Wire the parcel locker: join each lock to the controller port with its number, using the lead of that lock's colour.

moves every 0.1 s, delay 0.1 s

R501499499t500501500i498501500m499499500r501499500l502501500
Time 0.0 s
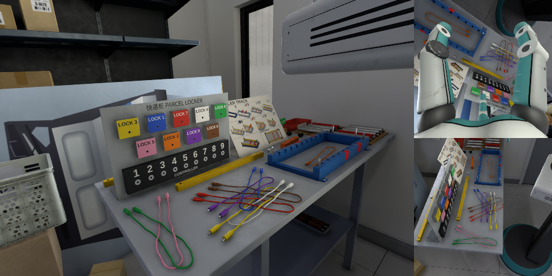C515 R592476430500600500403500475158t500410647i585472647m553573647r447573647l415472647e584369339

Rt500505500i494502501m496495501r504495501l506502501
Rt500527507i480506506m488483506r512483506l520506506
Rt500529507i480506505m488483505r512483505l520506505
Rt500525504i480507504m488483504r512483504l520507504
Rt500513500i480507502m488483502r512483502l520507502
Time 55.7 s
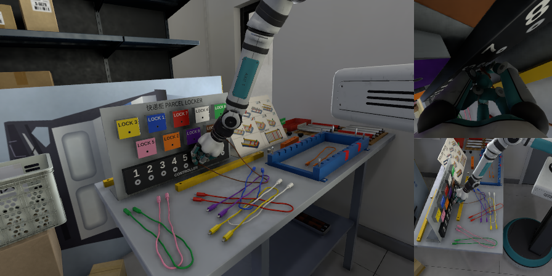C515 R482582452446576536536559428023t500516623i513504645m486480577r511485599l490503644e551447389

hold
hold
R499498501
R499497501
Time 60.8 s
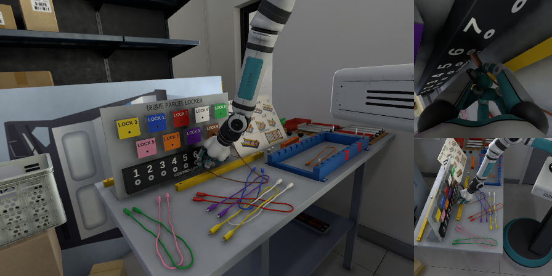C515 R488584445446576536536559428024t500517624i508498648m486481578r511486600l491498647e551445389

Ri487501492l515502492
Ri489499493l515501490
hold
hold
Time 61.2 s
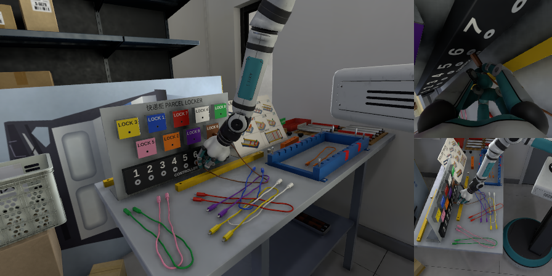C515 R488584445446576536536559428024t500517624i509498647m486481578r511486600l493498646e551445389

R500497501
R499495503
R497494506
R496493508
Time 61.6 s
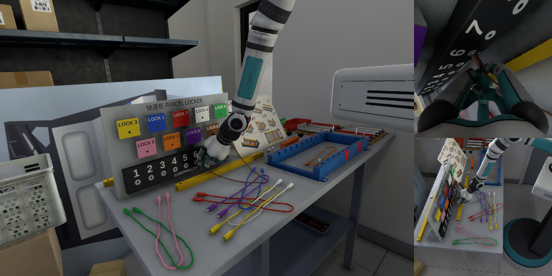C515 R487583446446576535536559428023t500517625i509501647m486481578r511486600l493501645e552445389

R495494509
R494494509
R494495510i494490498l500490501
R493494511i493488498l500486503
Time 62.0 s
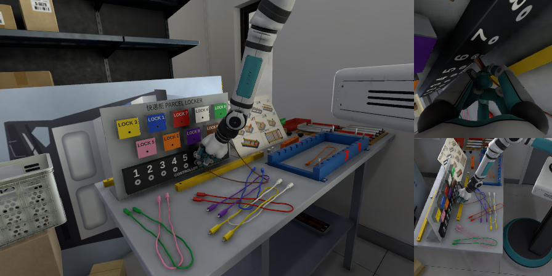C515 R486582448447577535537559428024t500517624i509506646m486481578r511486600l494506644e552445389

R492493512i493488497l497485504
R491492514i492488498l496484506
R492493513i491489497l495484506
Ri491490497l493484508
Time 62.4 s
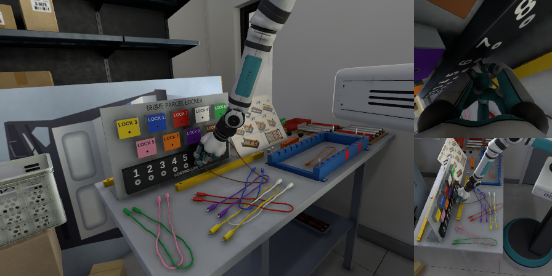C515 R485581450447577535537558428024t500517623i506496645m486481578r511486600l493515641e552445389

hold
hold
R497498504i506509503l496485507
R498498502l491484508
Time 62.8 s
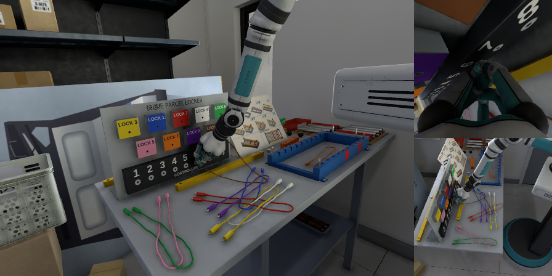C515 R484581450446577535537558428023t500516625i498488642m486481578r511486600l493517641e552445389

R500499501l486482511
R503502498i508508503l489482508
R504503495i513509504l504489500
R504502494i517509505l511497495
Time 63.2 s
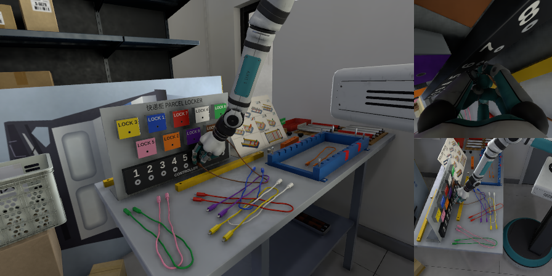C515 R484581450446576536536559428024t500517624i506500645m486481578r511486600l482495651e552445389

Ri514506504l511503495
R502499498i504499501
Ri493495499
Ri490494497l502501499
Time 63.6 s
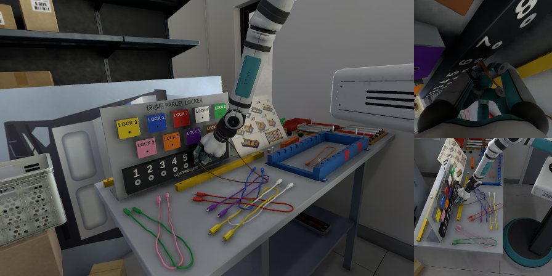C515 R485582449446576536536560428024t500517623i517504648m486481578r511486600l492497646e552445389

Ri491496497l503502498
Ri493497497l504502497
Ri491497496l505503496
R502499499i490498496
